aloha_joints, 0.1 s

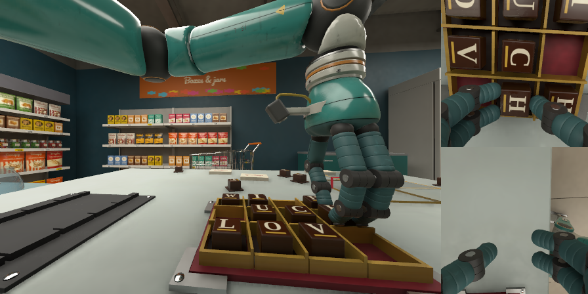R joints 110 93 -52 128 116 -101 -128, 378 -258 134, 1 0 -100, -97 -25 -1, 32, tips 0 -25 145, 12 24 146, -12 24 146. L joints 128 38 -79 107 -77 85 111, 398 -40 39, -2 -1 -100, 97 26 -2, 26, tips 0 22 145, 12 -20 147, -12 -20 146. Torso joints 365. Base. Head 20 0. Camera 177 31 109, 94 35 0, 35 -94 0
[2.226, 0.670, -1.386, 1.871, -1.339, 1.479, 1.936, 0.20, 0.000, 0.022, 0.145, 0.012, -0.020, 0.147, -0.012, -0.020, 0.146, 1.926, 1.623, -0.902, 2.239, 2.022, -1.769, -2.235, 0.25, 0.000, -0.025, 0.145, 0.012, 0.024, 0.146, -0.012, 0.024, 0.146, 0.365, 0.000, 0.000, 0.000, 0.354, -0.001]

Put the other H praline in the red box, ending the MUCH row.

[2.226, 0.670, -1.386, 1.871, -1.339, 1.479, 1.936, 0.24, 0.000, 0.024, 0.145, 0.012, -0.023, 0.146, -0.012, -0.023, 0.146, 1.926, 1.623, -0.902, 2.239, 2.022, -1.769, -2.235, 0.25, 0.000, -0.025, 0.145, 0.012, 0.023, 0.146, -0.012, 0.023, 0.146, 0.365, 0.000, 0.000, 0.000, 0.354, -0.001]
